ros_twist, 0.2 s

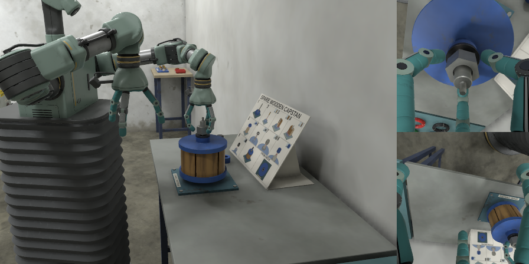R 384 -319 327, 0 0 -100, 0 100 0, 142, tips 0 -82 147, 71 41 147, -71 41 147. L 536 31 212, 0 0 -100, 31 95 0, 54, tips 0 36 146, 31 -17 147, -30 -17 147. Base. Camera 678 -1242 599, -12 95 -30, 99 12 0

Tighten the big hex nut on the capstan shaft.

right_twist: {linear: {x: 0.000, y: 0.000, z: 0.000}, angular: {x: 0.00, y: 0.00, z: 0.00}}
right_gripper: {position: 0.142}
right_thumb: {thumb_x: 0.000, thumb_y: 0.000, thumb_z: 0.000}
right_index: {index_x: 0.000, index_y: 0.000, index_z: 0.000}
right_middle: {middle_x: 0.000, middle_y: 0.000, middle_z: 0.000}
left_twist: {linear: {x: 0.002, y: 0.000, z: 0.000}, angular: {x: 0.01, y: 0.00, z: 1.99}}
left_gripper: {position: 0.054}
left_thumb: {thumb_x: 0.000, thumb_y: 0.000, thumb_z: 0.000}
left_index: {index_x: 0.000, index_y: 0.000, index_z: 0.000}
left_middle: {middle_x: 0.000, middle_y: 0.000, middle_z: 0.000}
cmd_vel: {linear: {x: 0.000, y: 0.000}, angular: {z: 0.00}}
